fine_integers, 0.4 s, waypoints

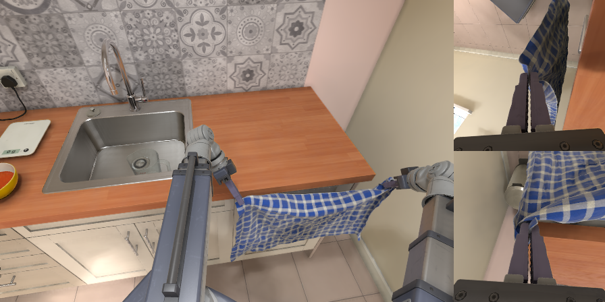R 744 -100 946, 46 27 -85, -62 78 -9, 3. L 393 267 955, 2 -59 -81, 71 58 -40, 3. Camera 25 48 1611, 56 41 -72, 59 -81 0
74444,-10018,94583,-8828,24335,1325,274,39265,26684,95508,10513,25606,-8215,286

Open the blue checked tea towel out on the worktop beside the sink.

74554,-10056,94605,-2387,26026,3147,0,39263,26691,95512,10510,25607,-8215,433
